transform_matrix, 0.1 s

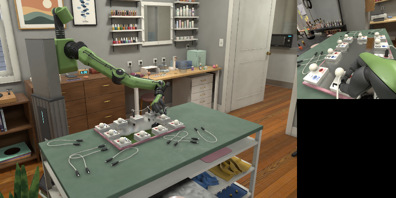R 230 -773 886, -11 -67 -74, -98 18 -2, 0, tips 17 36 124, 19 58 126, 6 45 63, -10 44 55. Base. Camera -920 -1585 1415, 74 60 -29, 63 -78 -2
matrix: -0.144 -0.984 -0.105 0.230 -0.723 0.178 -0.667 -0.773 0.675 -0.020 -0.737 0.886; gripper: 0.000; thumb: 0.017 0.036 0.124; index: 0.019 0.058 0.126; middle: 0.006 0.045 0.063; ring: -0.010 0.044 0.055
base: 0.000 0.000 0.000

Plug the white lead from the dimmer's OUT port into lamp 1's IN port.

matrix: -0.143 -0.985 -0.102 0.230 -0.724 0.174 -0.668 -0.774 0.675 -0.022 -0.737 0.885; gripper: 0.003; thumb: 0.017 0.034 0.124; index: 0.018 0.060 0.125
base: 0.000 0.000 -0.001
